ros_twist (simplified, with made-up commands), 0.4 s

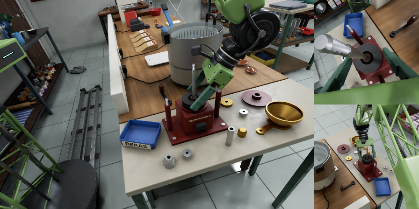R 861 -46 129, -58 3 -82, 6 100 0, 88. Base. Camera 788 -480 461, -8 78 -62, 99 0 -13

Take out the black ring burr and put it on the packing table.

twist: {linear: {x: -0.001, y: 0.000, z: -0.005}, angular: {x: 0.00, y: 0.00, z: 0.00}}
gripper: {position: 0.064}
cmd_vel: {linear: {x: 0.000, y: 0.000}, angular: {z: 0.000}}
